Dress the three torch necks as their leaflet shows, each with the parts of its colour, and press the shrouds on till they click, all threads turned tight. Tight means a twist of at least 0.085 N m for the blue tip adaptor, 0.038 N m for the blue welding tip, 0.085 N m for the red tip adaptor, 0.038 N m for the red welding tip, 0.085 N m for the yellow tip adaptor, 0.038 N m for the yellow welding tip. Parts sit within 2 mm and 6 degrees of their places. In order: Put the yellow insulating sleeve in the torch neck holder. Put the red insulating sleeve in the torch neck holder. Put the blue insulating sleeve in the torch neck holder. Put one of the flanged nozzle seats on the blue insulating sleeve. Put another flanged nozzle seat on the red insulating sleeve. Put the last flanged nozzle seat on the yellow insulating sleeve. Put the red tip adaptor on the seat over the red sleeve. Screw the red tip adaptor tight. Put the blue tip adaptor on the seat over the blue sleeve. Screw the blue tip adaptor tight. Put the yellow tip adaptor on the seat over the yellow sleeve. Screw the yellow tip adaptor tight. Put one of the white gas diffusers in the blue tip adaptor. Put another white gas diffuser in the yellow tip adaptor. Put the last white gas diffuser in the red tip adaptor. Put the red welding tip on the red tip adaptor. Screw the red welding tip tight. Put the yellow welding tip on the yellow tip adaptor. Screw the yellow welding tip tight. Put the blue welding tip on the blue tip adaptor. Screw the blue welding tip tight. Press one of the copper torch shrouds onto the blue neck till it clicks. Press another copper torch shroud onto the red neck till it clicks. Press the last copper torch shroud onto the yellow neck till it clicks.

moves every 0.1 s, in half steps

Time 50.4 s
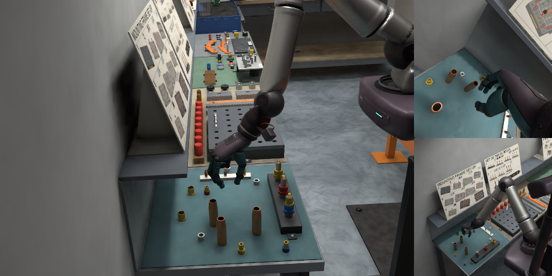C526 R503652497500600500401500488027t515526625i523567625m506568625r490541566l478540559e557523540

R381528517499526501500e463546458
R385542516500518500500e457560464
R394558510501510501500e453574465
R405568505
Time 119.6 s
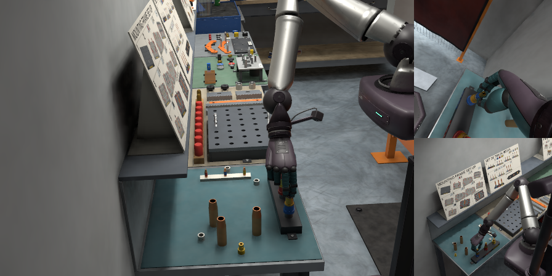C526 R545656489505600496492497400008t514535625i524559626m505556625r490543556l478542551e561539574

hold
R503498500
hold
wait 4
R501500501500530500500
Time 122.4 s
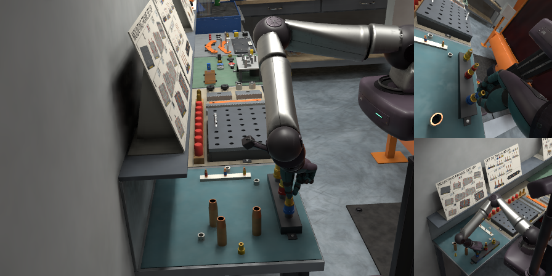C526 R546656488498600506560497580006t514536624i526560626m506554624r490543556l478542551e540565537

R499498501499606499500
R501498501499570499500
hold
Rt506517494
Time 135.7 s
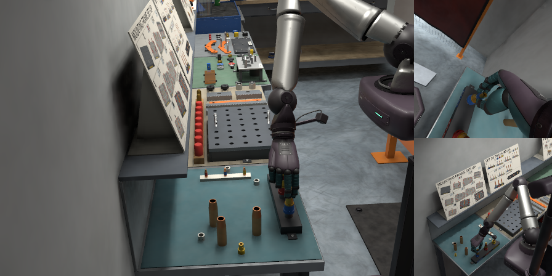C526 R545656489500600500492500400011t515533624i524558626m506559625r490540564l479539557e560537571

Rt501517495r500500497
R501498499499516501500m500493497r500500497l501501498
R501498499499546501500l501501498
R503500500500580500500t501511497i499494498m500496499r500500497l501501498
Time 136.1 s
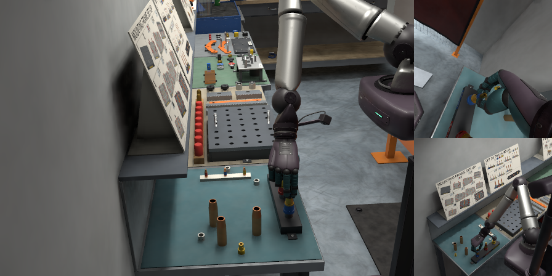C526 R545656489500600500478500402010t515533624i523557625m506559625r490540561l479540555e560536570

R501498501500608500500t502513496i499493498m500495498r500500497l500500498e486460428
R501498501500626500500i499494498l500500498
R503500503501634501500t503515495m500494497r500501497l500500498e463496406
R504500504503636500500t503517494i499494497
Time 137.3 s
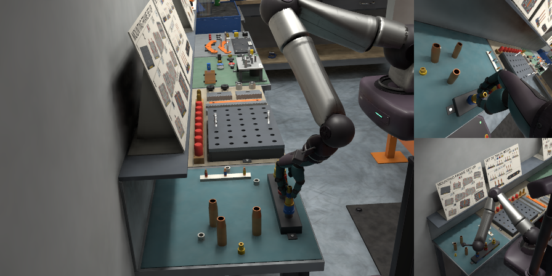C526 R545656489499600499434500575010t515534624i523558625m506559625r490542556l478542551e543547531

R507500499500636497500
R504500499500634497500
R504500499499634499500t502515495i498489496r500501500
R504500499499636499500
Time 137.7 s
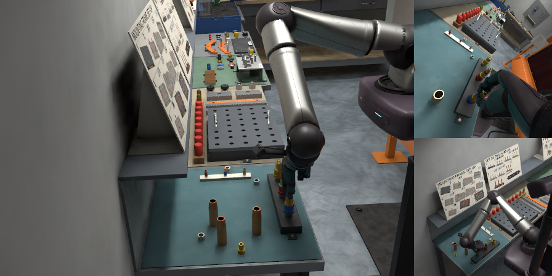C526 R545656488499600500516500599009t516535624i524559626m505559625r490543556l478542551e541555532

R504500502499636499500e496536551
R504500502499630499500
R504500502499616499500
R504498502499588499500t500515495
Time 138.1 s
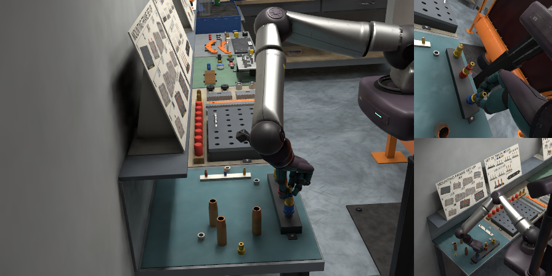C526 R545657489500600501573500569009t517534624i524558626m505557625r490543556l478542551e541560540

R504498502499552499500
hold
hold
hold
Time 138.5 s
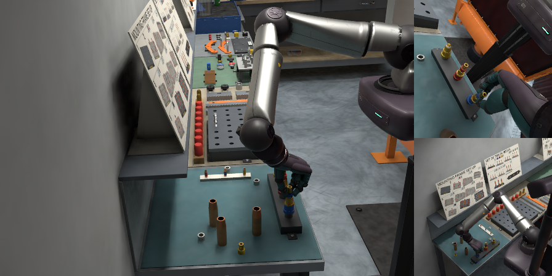C526 R545656489501600501587499550009t516533624i524558625m505557625r490543556l478542551e541561544

R501498501500500500500
hold
Rt500516494m501495497
hold
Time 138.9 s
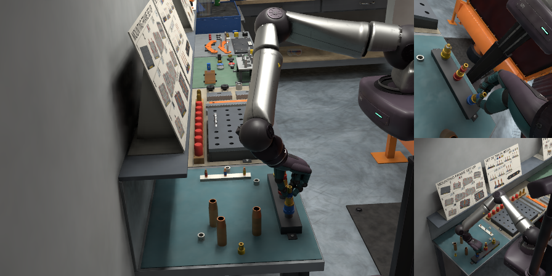C526 R545656489501600501587499550009t515534624i524558625m506558625r490543556l478542551e541561544

R501498501500500500500
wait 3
Rt500515495i498491497
R504498502499496501500t500507498i499496499m500497499
R506500500497494503500t500499500i500501500m500501500
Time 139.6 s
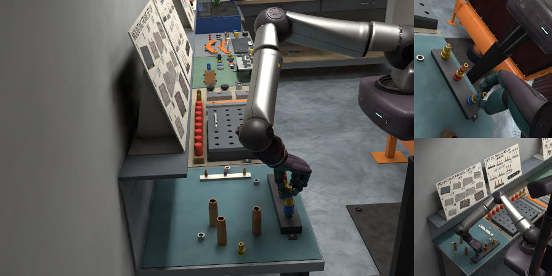C526 R545656489501600502587498549010t515534624i524558626m507559625r490543556l478542551e541561544

R506500500496490501500t500497500i500502500m500502500
R506500500497484500500t500496500i500504500m500505500
R503500500499462501500t500496500i500507500m500506500r500498502l500499502
R500498500500434500500t500496500r500499504l500499503
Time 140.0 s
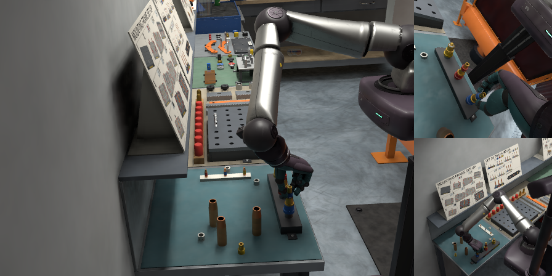C526 R546657489500600500582500558019t515529624i524562626m507563625r490543556l478542551e541560543

R500498500500404500500t500499500r500498507l501498506
R500498500500382500500i500501499l500499503
R500498500501370501500r500500504e501474449
R503498500501366501500i500499500r500500502l500500502
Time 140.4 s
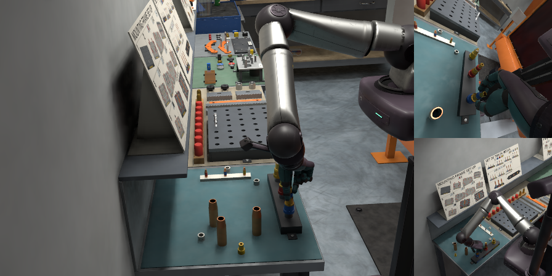C526 R545657488500600499533500594023t515528624i524566625m507565625r490541563l478540555e541557534

R504498502501366501500r500500502
R504498502500366500500
R503498503500366500500r500500502l500500502
R503498503500366500500r500499501e517452509
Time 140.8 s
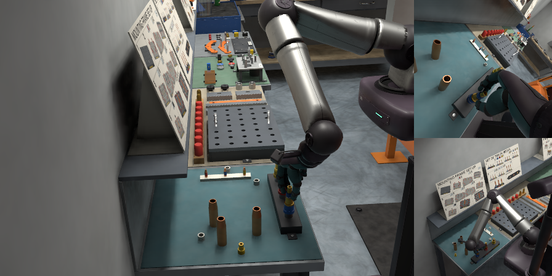C526 R545657488501600500457500590023t515528624i524565626m507565625r490541565l478540558e542550530

R504498502499366501500
R506498503499366501500l501499501e522450543
R504498504499366501500
R504498504500366500500e532446571
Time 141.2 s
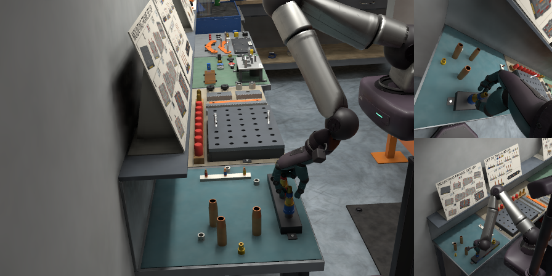C526 R545657488500600500406500534023t515528624i524565626m507566625r490540566l479539559e546541535

R504498504500368500500
R504498504499368501500
R504498504497366500500e551458603
R503498506497366500500
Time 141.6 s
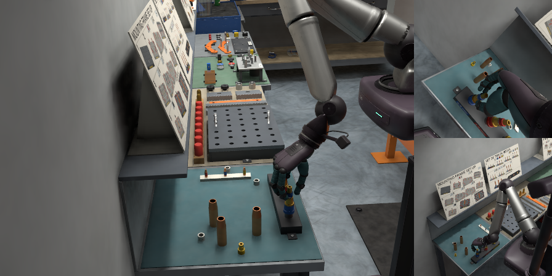C526 R546657488500600500409500459023t515528624i524565626m507566625r490540566l479539559e553532549

R500498506500366500500
R498498507500368500500
R497500508500378500500
R497500508499396499500
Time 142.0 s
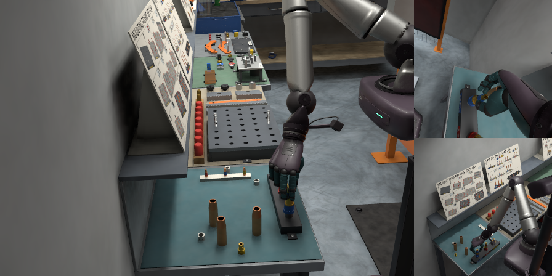C526 R546656488500600501463500407023t515528624i524565626m507566625r490540566l479539559e559532564

R496500507499432499500
hold
hold
hold
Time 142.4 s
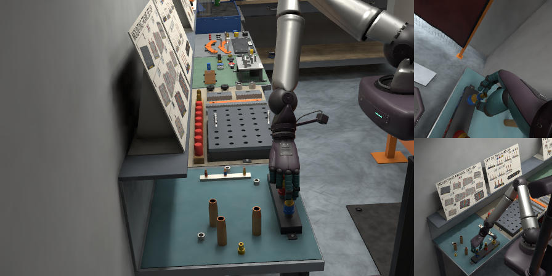C526 R545657489500600500492500400023t515528624i524565626m507566625r490540566l479539559e560537571

hold
Rt500504500i500494500m499496500
hold
Rt500504500i500494499m500496500
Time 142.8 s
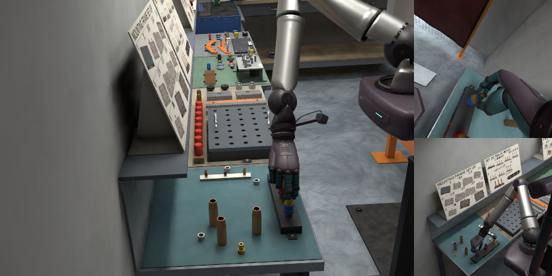C526 R545657489500600500492500400016t515531624i524560626m506562625r490540566l479539559e560538571

Rt500504500i500494499m500496500
Rt500499500i500495500m500496500
Ri499500500m500496500
Rt500502500i499500500m500501500
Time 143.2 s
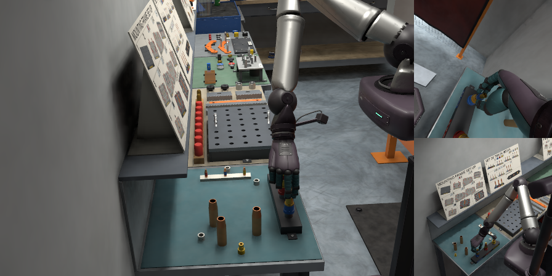C526 R545657489500600500492500400014t515530624i524558625m506559625r490540566l479539559e560538571

Rt500510498i499497499m500498499r500501499l500500499
Rt501516496i499493498m500495498r500500497l500500497
Rt501513496m500494498l501500497
R501498501500504500500t501513496m500494497r500500497
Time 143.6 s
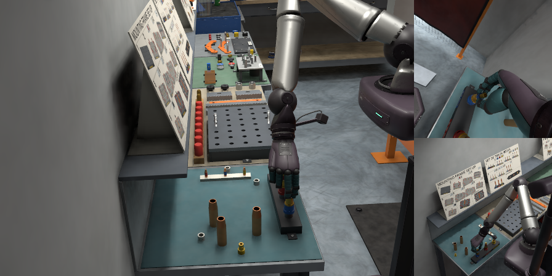C526 R545657489500600500492500400010t515533624i524557625m506559625r490540563l479539557e560538571

R501498501500530500500r500500497l501501498
R501498501500562500500i498493498l500500498
R503498500500596500500m499494498r500500497l500500498e490454432
R501498501501618501500r500500497l500500498
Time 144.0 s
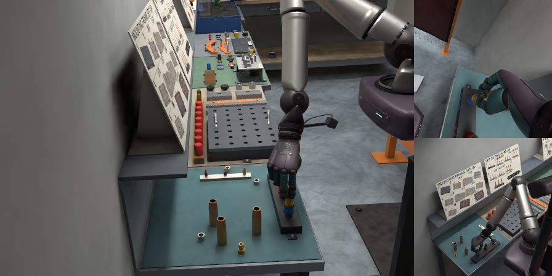C526 R545657488501600499456500410010t514532624i523556625m506559625r491540560l479539554e560533566

R501500504501630501500t502515496l500501498e468480403
R501500504501636501500t503517495i499493497m500493497r500501498l500501498
R503500506501638501500t503518494l500501498e453524396
R504500504503638500500r499501498e452538394
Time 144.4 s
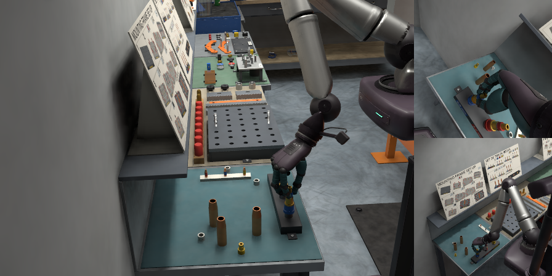C526 R545657489500600498406500467009t515533624i524556625m506558625r491541558l479541552e554532550

R506500503503636500500i498493497m499492496r499501499l500501499
R506500503504636499500l500501499e460554409
R507500502504636499500
R507500502504636499500i498492497r500502499e469560438
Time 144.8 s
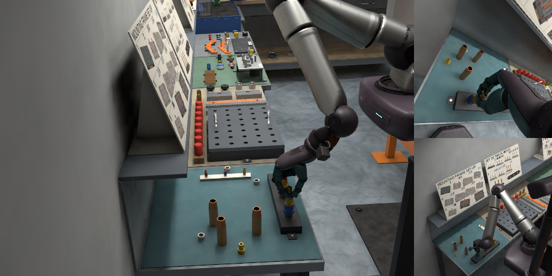C526 R545657489500600499410500543009t516533624i524556625m505558625r490541557l478542551e546540535

R507498502501636499500
R507498502501636499500
R507498499501636499500e482554487
R507500499501636499500
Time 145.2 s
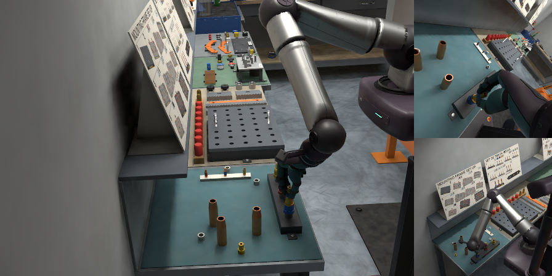C526 R545657489499600500467500595009t516534624i524557625m505559625r490543556l478542551e543549529

R507500499499636499500
R506500500499636499500t500515495i498490496
R506500500499636499500e492540546
R504498502499634499500
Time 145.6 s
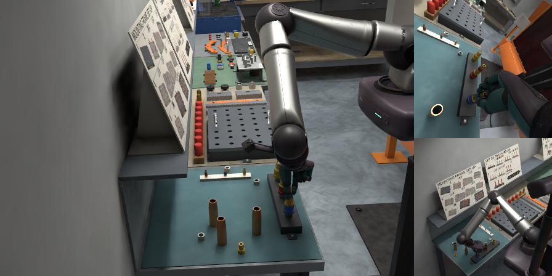C526 R545657489499600501544500590009t517534624i525557625m505558625r490543556l478542551e541556533

R504500502499622499500
R504500502499604499500
R506498500499570499500
R504498499t499516494m500494497
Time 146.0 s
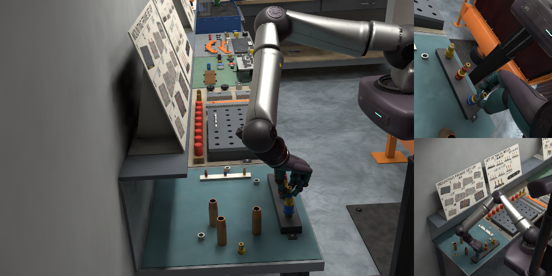C526 R545657489500600501585499553009t517533624i525556625m505558624r490543556l478542551e541560542

hold
hold
hold
R503498500500500500500
hold
